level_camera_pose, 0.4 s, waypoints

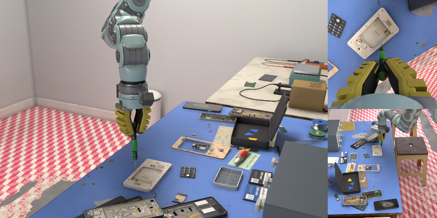R -67 347 826, 0 100 -1, -81 0 -59, 7. Camera 472, 1 33 94, 100 -3 0
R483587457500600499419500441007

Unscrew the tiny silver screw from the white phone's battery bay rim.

R483588456500600499419500441001
